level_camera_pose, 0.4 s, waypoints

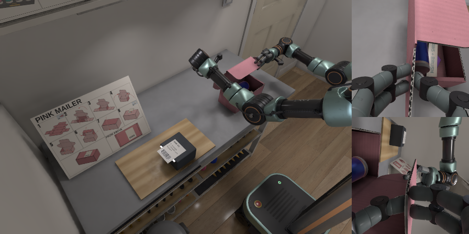R 420 713 974, -78 10 -61, 6 -97 -23, 0, tips 0 -10 129, 12 6 131, -12 5 130. L 229 735 892, 54 74 39, 62 -4 -78, 0, tips 0 8 145, 12 -6 146, -12 -7 146. Base. Camera 913, 0 76 65, 100 0 0
R605678494422510439506403477000t500500500i500500500m500500500 L557684473554574539562496422000t500500500i500500500m500500500 B500500500

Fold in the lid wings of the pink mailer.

R603686496417513446530429436000t500510492i500489494m500493495 Lt500482490i500515492m500513493
